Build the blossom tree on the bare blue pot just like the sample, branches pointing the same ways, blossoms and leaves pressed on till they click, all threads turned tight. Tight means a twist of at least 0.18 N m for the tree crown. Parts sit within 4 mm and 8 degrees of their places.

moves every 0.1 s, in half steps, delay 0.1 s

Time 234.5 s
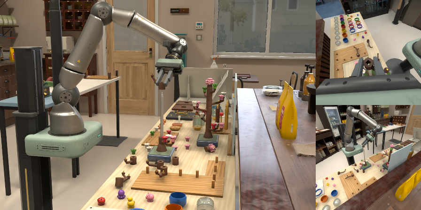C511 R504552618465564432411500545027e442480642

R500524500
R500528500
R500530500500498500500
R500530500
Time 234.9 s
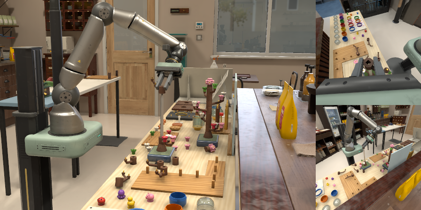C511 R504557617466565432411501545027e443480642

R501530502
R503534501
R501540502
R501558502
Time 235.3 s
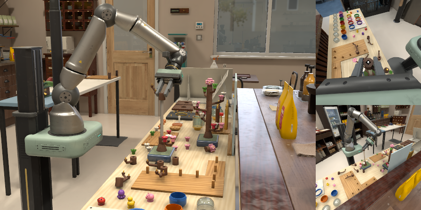C511 R504564617466564431410501545027e446482643

R501574502
R501582502
R501584502502500499500
R501586502
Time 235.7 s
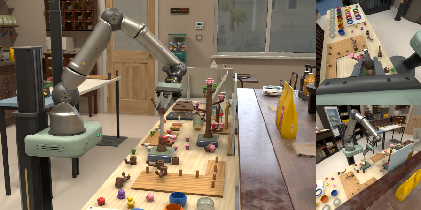C511 R504580617466564431410501545027e453486644

R501584502
R501576502
R501566502
R501546502
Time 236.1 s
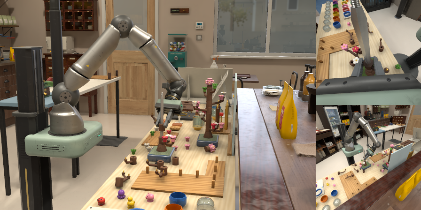C511 R504598617466565432410501545027e462493646

R501528502
R501512502
R501502502500500500512
hold
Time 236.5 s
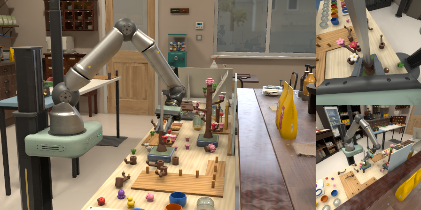C511 R504603617467565432410501545028e466497647

R500500500
hold
hold
hold
R506488511
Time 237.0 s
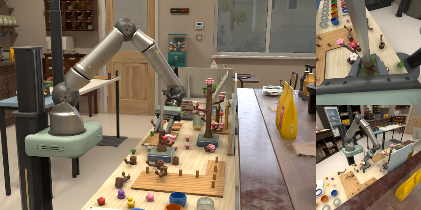C511 R504604618467565432410501544039e466497647

R512478524
R518468536
R519462546502500499505
R516458564507496496500
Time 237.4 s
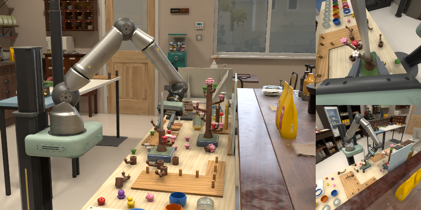C511 R507598624467565432410501544042e465496649

R511460580512494492500
R498474587516492491500
R486496582518492492500
R472518570522492495500
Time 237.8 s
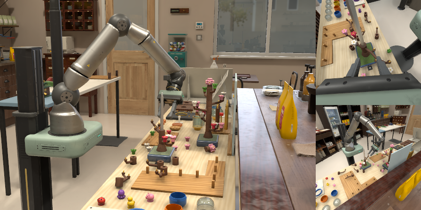C511 R508591641474573437408502540044e459492651

R463538556524490497500
R452558541523490495500
R445572524523492493500
R442580508519494494500
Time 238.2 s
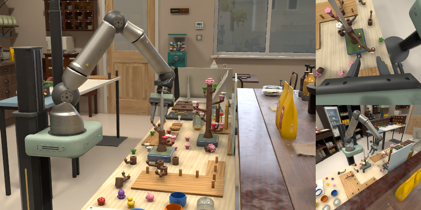C511 R499601652481584449406499533044e454488652

R446578501517494493500
R462562500511496494500
R479542498508498498500
R491522499
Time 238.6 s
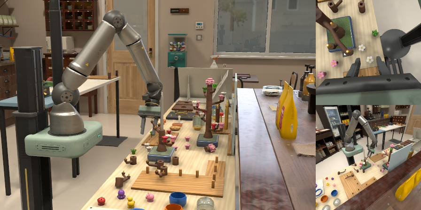C511 R489616652487589457405500530044e454488652

hold
R500500500
hold
R500502500
R500514500
R501530497
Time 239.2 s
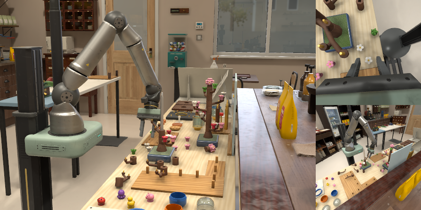C511 R488618652487590458404500530044e455489652

R501540497
R500542500
R500532500
R500522500
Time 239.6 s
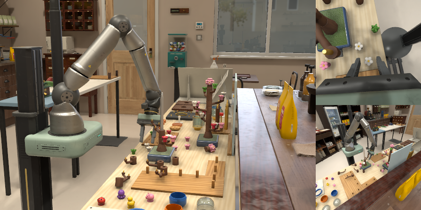C511 R488626652487590458404500530044e460493654

R500512500
hold
hold
R500500500499500498460
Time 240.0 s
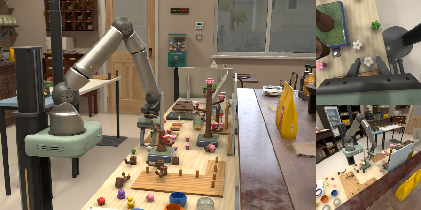C511 R488629652487590458405500530044e462495655

R500500500500500500460
R500500500500500500468
hold
hold
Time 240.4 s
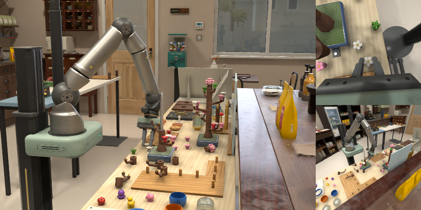C511 R488629652487590458405500530025e462495655

hold
R500480500
R504460501
R525442498
R547430497499498503500
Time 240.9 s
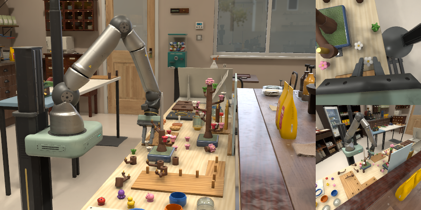C511 R489625652488590458404500530025e459493654

R564426496499492503500
R570424496501488502500
R560424491502484499500
R541424478503478497500
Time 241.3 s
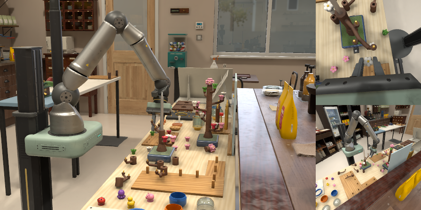C511 R501609652488590458403499525025e455488649

R514430460503474497500
R489438440501474497500
R471448428497474499500
R461458424496472499500
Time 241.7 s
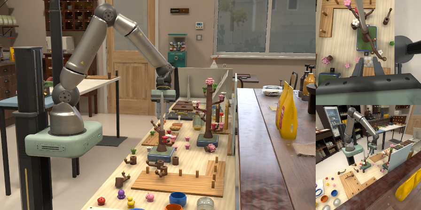C511 R506595645496591458400500509025e444481642

R468478439496478501500
R476494459498486501500
R489502480
hold
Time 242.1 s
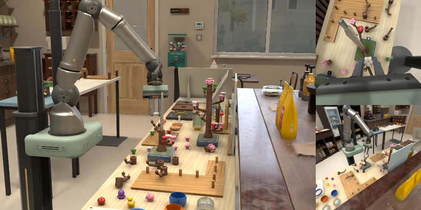C511 R499588630505590457401501490025e431475637

hold
hold
R500512500
R500526500
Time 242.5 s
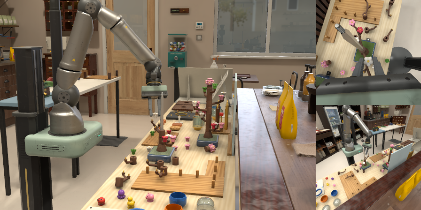C511 R498588629505590457401501490025e430475637

R501534502
R501536502
R501532502
R500526500
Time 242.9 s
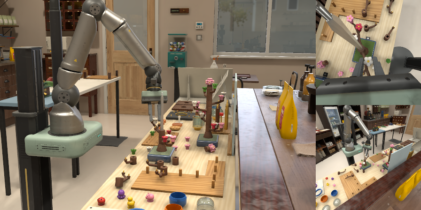C511 R498595629505590457401501490025e435477638

R500520500
R501520502
R501518502
R501520502
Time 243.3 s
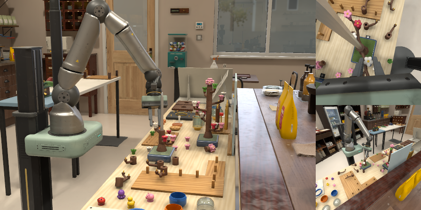C511 R499599629505590456401501490025e439478638

hold
R500516500
R500510500
R500500500
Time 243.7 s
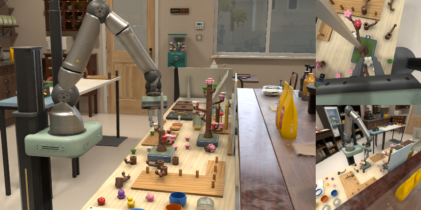C511 R498599629506589455401501490025e439478639

R500492500
R500486500
hold
R499494503
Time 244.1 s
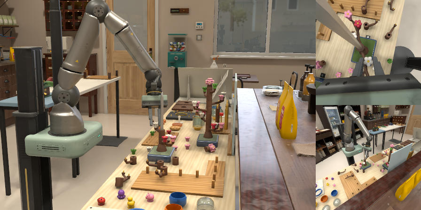C511 R499598629505590457401501490025e438478638

hold
hold
R501504502
R501512502
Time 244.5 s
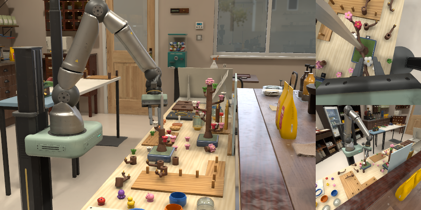C511 R498597629505590457401501490025e437477638

R501518502
R500524500
R498522501501498502500
R500526500
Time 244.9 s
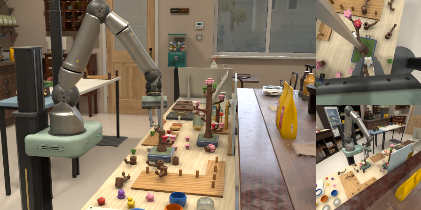C511 R499599629505590456401501490025e439478638

hold
hold
R500516500
R500508500
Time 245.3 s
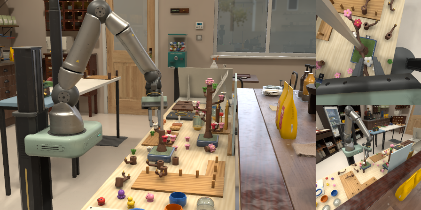C511 R498600629505589455401500489025e440478639

R500502500
R500496500
hold
hold
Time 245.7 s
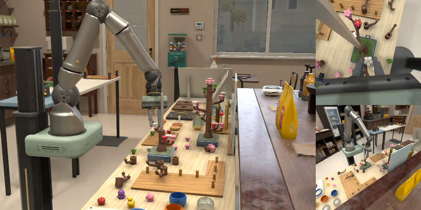C511 R498599629505590457401500489025e439478638

hold
R501498502500500500510
R501498502500500500509
hold
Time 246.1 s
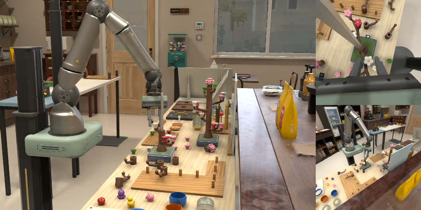C511 R498599629505590457401500489035e439478638

hold
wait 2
R499492498
R500476500
R501460504
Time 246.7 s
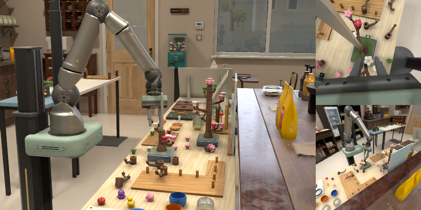C511 R498598629505590457401500489034e438478638

R504452511
R507460529504502501510
R513478555509502501500
R520502576511502503500
